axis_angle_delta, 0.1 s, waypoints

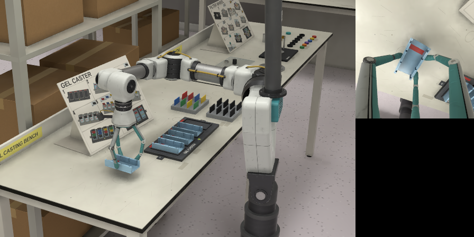R 496 57 954, 0 0 -100, -27 -96 0, 64, tips 0 -45 199, 28 19 198, -29 21 199. Base. Camera -172 1802 1953, 24 -88 -41, -96 -27 1

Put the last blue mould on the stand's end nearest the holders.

position: -1.6 -4.8 1.6; rotation: 0.33 0.86 -0.38 0.2; gripper: 4.9; thumb: 0.0 2.2 -0.4; index: -0.5 -1.6 -0.2; middle: 0.7 -1.7 -0.3
base: 0.0 0.0 0.0
